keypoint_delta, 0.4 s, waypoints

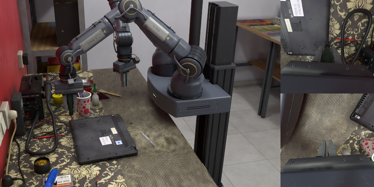R -71 625 1514, 0 100 0, -68 0 -73, 8. L -284 620 1242, 0 100 0, -97 0 -24, 26. Base. Camera 747, 0 41 91, 100 -1 0

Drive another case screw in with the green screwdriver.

R500500500503500503497500497 L500495500526501507475501495 B500500500
